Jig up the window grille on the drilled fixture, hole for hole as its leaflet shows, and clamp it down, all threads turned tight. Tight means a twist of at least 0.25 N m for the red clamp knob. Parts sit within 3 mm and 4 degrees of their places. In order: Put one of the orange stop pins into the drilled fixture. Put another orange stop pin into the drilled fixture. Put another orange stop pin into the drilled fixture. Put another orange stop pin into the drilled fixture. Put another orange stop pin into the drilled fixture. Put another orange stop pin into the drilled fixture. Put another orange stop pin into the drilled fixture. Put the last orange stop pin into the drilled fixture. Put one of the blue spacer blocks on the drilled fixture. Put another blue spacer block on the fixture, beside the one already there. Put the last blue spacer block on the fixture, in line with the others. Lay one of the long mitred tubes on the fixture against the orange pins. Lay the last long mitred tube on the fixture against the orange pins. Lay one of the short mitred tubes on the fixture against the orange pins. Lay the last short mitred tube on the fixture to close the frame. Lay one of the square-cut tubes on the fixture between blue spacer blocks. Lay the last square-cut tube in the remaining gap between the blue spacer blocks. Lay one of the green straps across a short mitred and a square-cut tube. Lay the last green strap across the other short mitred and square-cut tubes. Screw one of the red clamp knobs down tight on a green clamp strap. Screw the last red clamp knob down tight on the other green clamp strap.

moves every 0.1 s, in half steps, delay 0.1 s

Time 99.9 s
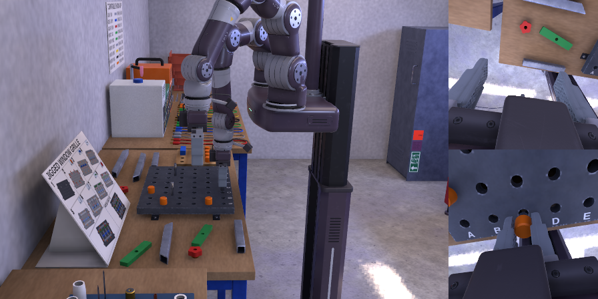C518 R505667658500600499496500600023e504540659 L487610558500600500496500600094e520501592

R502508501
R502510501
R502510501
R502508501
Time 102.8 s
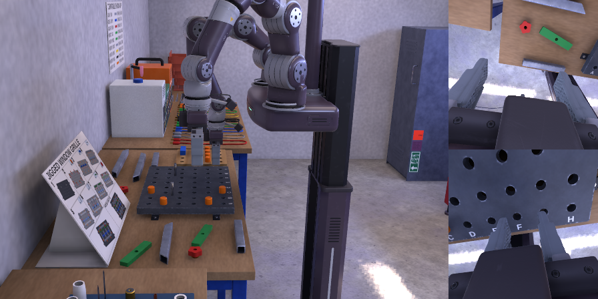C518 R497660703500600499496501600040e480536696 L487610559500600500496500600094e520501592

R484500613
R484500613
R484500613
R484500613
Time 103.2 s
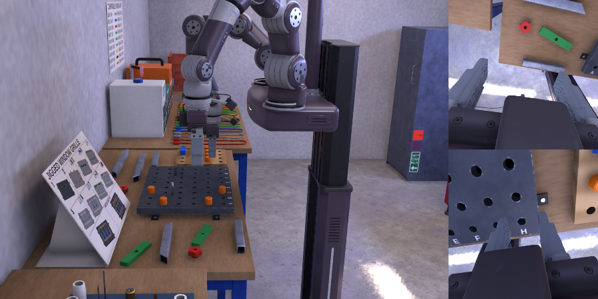C518 R493660726499600499496501600040e478535727 L487610559500600500496500600094e520501592

R484502613
R485508601
R490518584
R492524561
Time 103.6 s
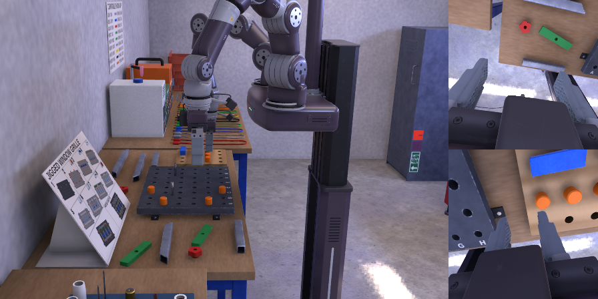C518 R489662751499600499496501600040e486535754 L487610559500600500496500600094e520501592

R496526532
R498520513
R500508503
hold
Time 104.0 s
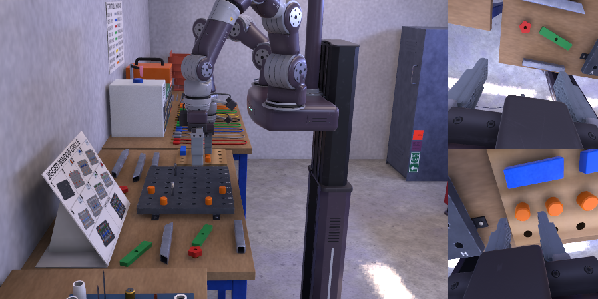C518 R488667755500600500496500600040e487540757 L487610559500600500496500600094e520501592

hold
hold
R501508498 Le505508506
R501520498
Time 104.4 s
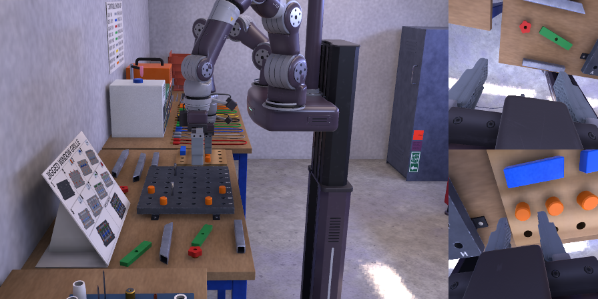C518 R488667755499600500496500600040e487540757 L487610559500600500496500600094e520501592

R503524500
R502524501
R502526501
R503524500
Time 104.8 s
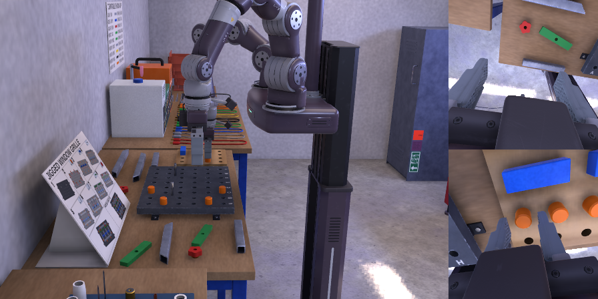C518 R488673755500600500496500600040e486546758 L487610559500600500496500600094e521502593

R503518500
R502514501
R500508500
hold
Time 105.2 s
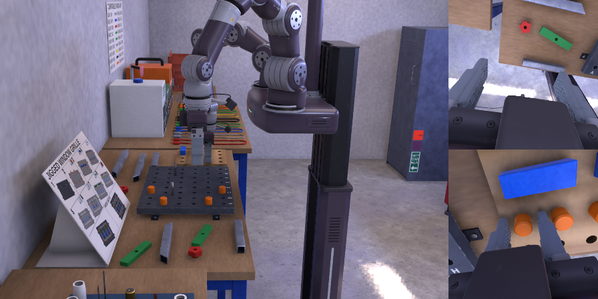C518 R488676755500600500496500600040e485549758 L487610559500600500496500600094e521502593

hold
R503498500500500500460
hold
hold
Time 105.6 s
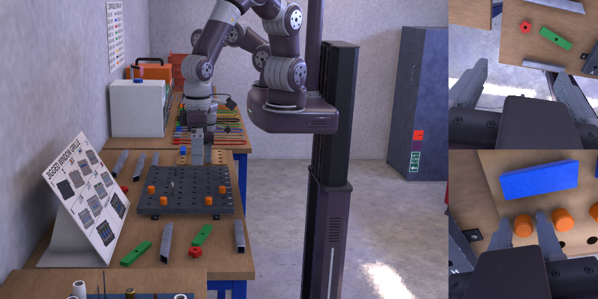C518 R488676755500600500496500600023e485550758 L487610559500600500496500600094e521502593

hold
R502496501
R502482501
R500464497
R487444483
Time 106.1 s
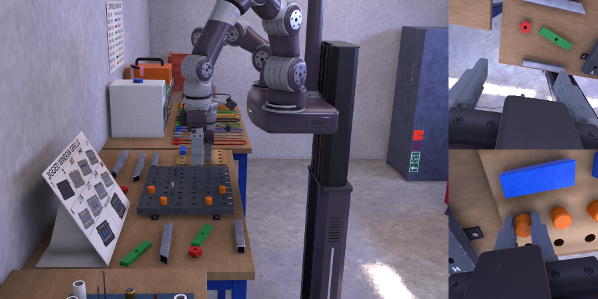C518 R488674755499600500496500600023e485548758 L487610559500600500496500600094e521502593

R473434465
R455452440
R439478420
R430494413
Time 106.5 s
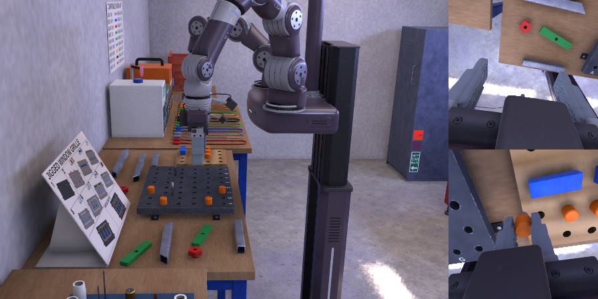C518 R479663742500600501496499600023e481536743 L487610559500600500496500600094e521502593

R428498412
R428498412
R431498412
R428498412
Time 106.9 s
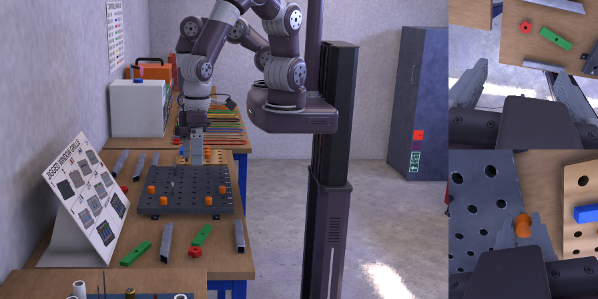C518 R465663725500600500497500600023e476537728 L487610559500600500496500600094e521502593

R426498411
R426498408
R429500411
R435504420
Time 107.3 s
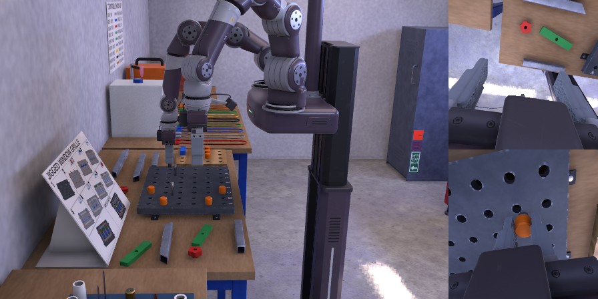C518 R449663704500600501496499600023e473540708 L487610559500600500496500600094e521502593

R447506434
R464512454
R482514477
R493510492
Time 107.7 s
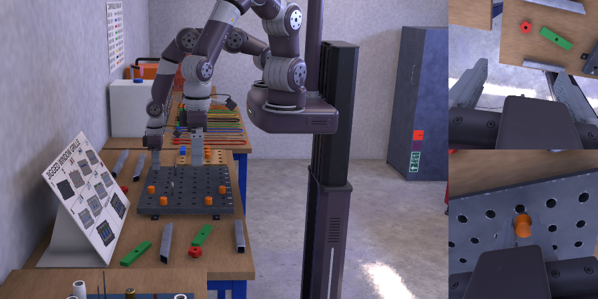C518 R441665693500600500496500600023e472545702 L487610558500600500496500600094e521502593

hold
hold
hold
R502500501
R502504501
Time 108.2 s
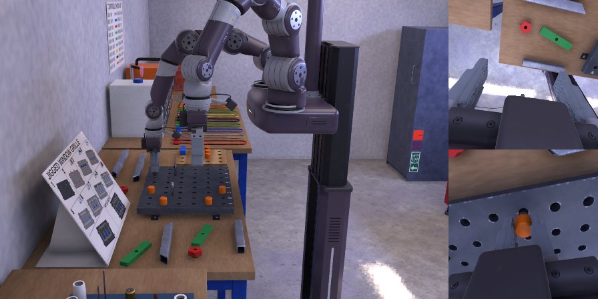C518 R440666693499600500496500600023e472547701 L487610559500600500496500600094e521502593

R500508503
R500508503
R502508501
R503510502
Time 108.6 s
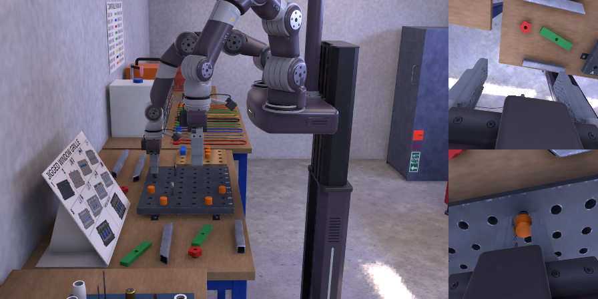C518 R440668693500600500496500600023e471549701 L487610559500600500496500600094e521502593

R503510502
R502508501
R502508501
R502510501
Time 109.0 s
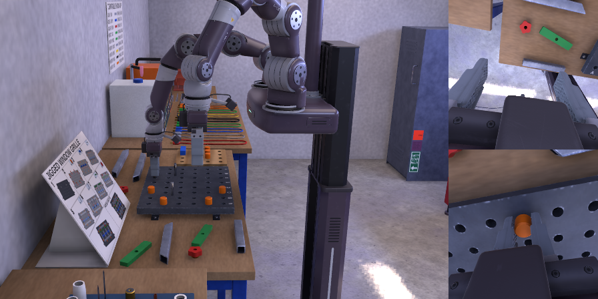C518 R440671693500600500496500600023e471551701 L487610559500600500496500600094e521502593

R502510501
R502508501
R500504503
hold
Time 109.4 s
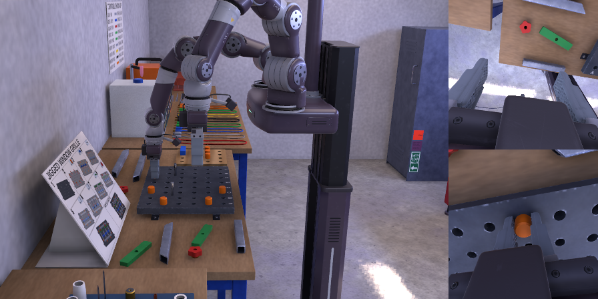C518 R440673693500600500496500600023e471553701 L487610559500600500496500600094e521502593

hold
R502498501
hold
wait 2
R502498501500500500511
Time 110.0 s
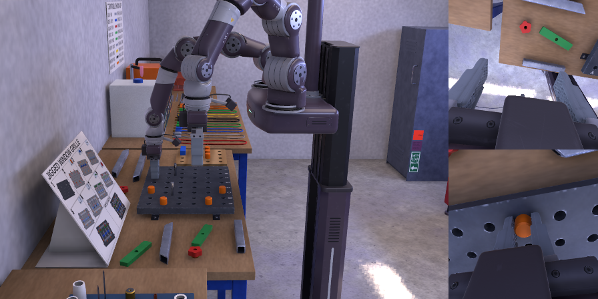C518 R440673693500600500496500600023e471553701 L487610559500600500496500600094e521502593

hold
hold
hold
R503494502
